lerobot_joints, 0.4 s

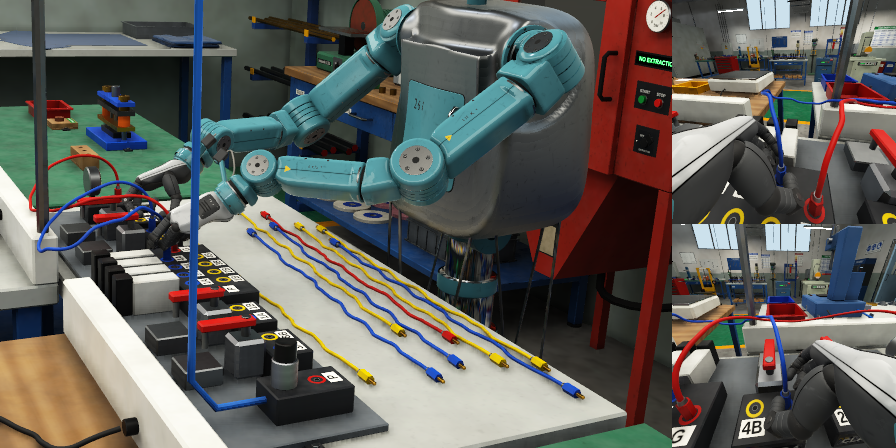R joints 38 30 -39 79 29 -41 70, 628 -187 76, 27 58 -76, 91 -42 0, 16, tips 17 25 107, 17 69 108, 6 45 72. L joints 53 0 -58 56 2 -47 104, 654 -27 76, 33 -55 -77, -87 -50 -1, 17, tips 17 -25 107, 17 -69 108, 6 -43 72. Torso joints 386. Base. Camera 1202 1636 633, -46 -85 -28, -89 46 6
{"right_j1.pos": 38.3, "right_j2.pos": 29.6, "right_j3.pos": -38.6, "right_j4.pos": 79.3, "right_j5.pos": 29.4, "right_j6.pos": -41.4, "right_j7.pos": 70.4, "right_grip.pos": 17, "right_thumb_x.pos": 17.2, "right_thumb_y.pos": 25.4, "right_thumb_z.pos": 107.0, "right_index_x.pos": 17.0, "right_index_y.pos": 68.8, "right_index_z.pos": 107.5, "right_middle_x.pos": 5.8, "right_middle_y.pos": 44.9, "right_middle_z.pos": 72.0, "left_j1.pos": 53.0, "left_j2.pos": 0.4, "left_j3.pos": -57.8, "left_j4.pos": 56.0, "left_j5.pos": 2.2, "left_j6.pos": -47.2, "left_j7.pos": 103.8, "left_grip.pos": 17, "left_thumb_x.pos": 16.9, "left_thumb_y.pos": -24.5, "left_thumb_z.pos": 106.6, "left_index_x.pos": 17.1, "left_index_y.pos": -69.1, "left_index_z.pos": 107.6, "left_middle_x.pos": 6.4, "left_middle_y.pos": -43.1, "left_middle_z.pos": 71.7, "t1.pos": 385.6, "forward.pos": 0.0, "left.pos": 0.0, "turn_left.pos": 0.0}

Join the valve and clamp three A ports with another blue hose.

{"right_j1.pos": 38.1, "right_j2.pos": 30.5, "right_j3.pos": -38.3, "right_j4.pos": 80.4, "right_j5.pos": 30.1, "right_j6.pos": -41.9, "right_j7.pos": 70.3, "right_grip.pos": 16, "right_thumb_x.pos": 17.1, "right_thumb_y.pos": 25.7, "right_thumb_z.pos": 105.9, "right_index_x.pos": 16.6, "right_index_y.pos": 69.0, "right_index_z.pos": 107.4, "right_middle_x.pos": 5.9, "right_middle_y.pos": 43.8, "right_middle_z.pos": 73.9, "left_j1.pos": 52.5, "left_j2.pos": 1.8, "left_j3.pos": -57.6, "left_j4.pos": 58.9, "left_j5.pos": 2.7, "left_j6.pos": -48.7, "left_j7.pos": 103.4, "left_grip.pos": 16, "left_thumb_x.pos": 17.2, "left_thumb_y.pos": -24.6, "left_thumb_z.pos": 106.5, "left_index_x.pos": 17.1, "left_index_y.pos": -68.1, "left_index_z.pos": 107.6, "left_middle_x.pos": 6.4, "left_middle_y.pos": -43.4, "left_middle_z.pos": 74.1, "t1.pos": 385.6, "forward.pos": 0.0, "left.pos": 0.2, "turn_left.pos": 0.0}
